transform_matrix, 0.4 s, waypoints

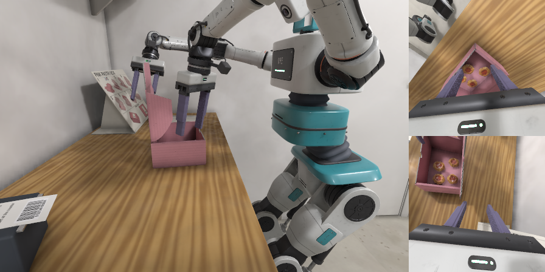R 652 -107 161, 15 48 -86, 98 2 18, 61. L 454 141 106, 18 -10 -98, 57 82 2, 83. Base. Camera 422 813 290, -2 -95 -30, -100 2 -1
right matrix: -0.110 0.983 0.148 0.652 0.875 0.025 0.484 -0.107 0.472 0.183 -0.862 0.161; gripper: 0.061
left matrix: -0.803 0.569 0.178 0.454 0.560 0.822 -0.102 0.141 -0.204 0.017 -0.979 0.106; gripper: 0.083
base: 0.000 0.000 0.000

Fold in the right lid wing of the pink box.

right matrix: -0.109 0.982 0.151 0.633 0.875 0.022 0.484 -0.087 0.472 0.185 -0.862 0.161
left matrix: -0.801 0.573 0.177 0.452 0.562 0.820 -0.110 0.141 -0.208 0.012 -0.978 0.082
